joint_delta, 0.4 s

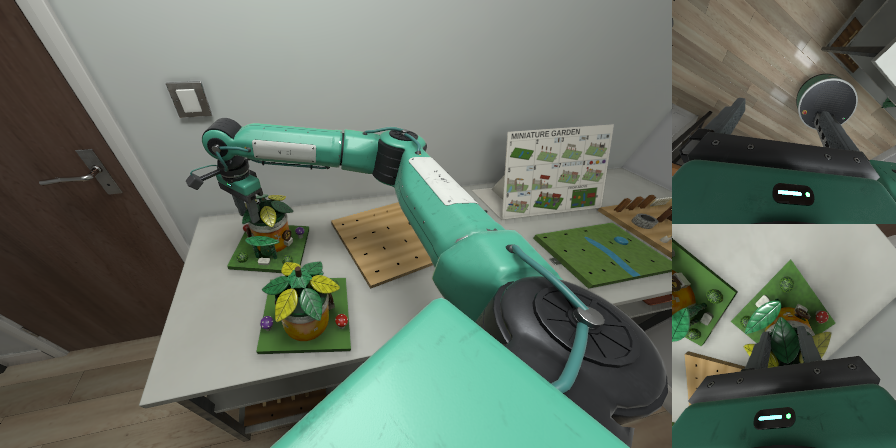R joints 88 33 -84 84 -92 95 124, 668 -180 162, -1 -1 -100, 96 28 -1, 40. L joints 31 115 -18 121 116 -92 21, 359 503 314, 0 0 -100, 0 -100 0, 110. Torso joints 595. Base. Head -38 42. Camera 120 -50 592, 58 -46 -67, -61 -79 0

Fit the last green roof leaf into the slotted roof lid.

R494500498500495493499490 L498499502499500500500500 B500500500
